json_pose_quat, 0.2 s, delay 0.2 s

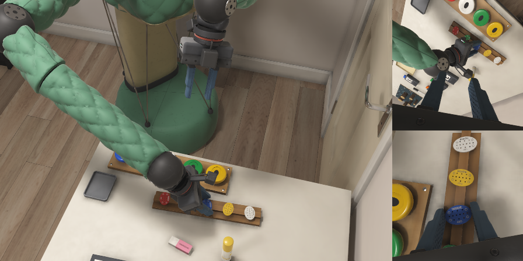R 896 -427 31, 24 44 -86, 88 -48 0, 39. L 791 -384 344, 23 -36 -90, 47 85 -22, 36. Camera 1370 -812 1101, -51 37 -78, 58 81 1
{"right": {"position": [0.896, -0.427, 0.031], "rotation": [0.133, -0.831, -0.491, -0.224], "gripper": 0.039}, "left": {"position": [0.791, -0.384, 0.344], "rotation": [0.160, 0.223, 0.949, -0.154], "gripper": 0.036}}

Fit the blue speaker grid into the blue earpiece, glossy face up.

{"right": {"position": [0.885, -0.433, 0.072], "rotation": [0.176, -0.847, -0.438, -0.245], "gripper": 0.036}, "left": {"position": [0.781, -0.388, 0.330], "rotation": [0.218, 0.302, 0.903, -0.214]}}
